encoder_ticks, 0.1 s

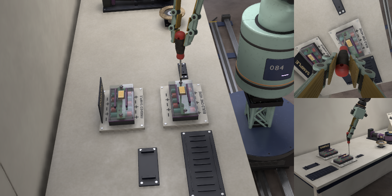R joints 57 4 133 24 24 -45, 380 -446 234, 33 -21 -92, 54 84 0, 32. Torso joints 39. Camera 1418 -556 933, -74 -1 -68, 4 100 -6
2701,2097,3561,2320,2317,1538,32,39

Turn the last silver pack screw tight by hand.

2701,2099,3563,2323,2314,1533,23,39
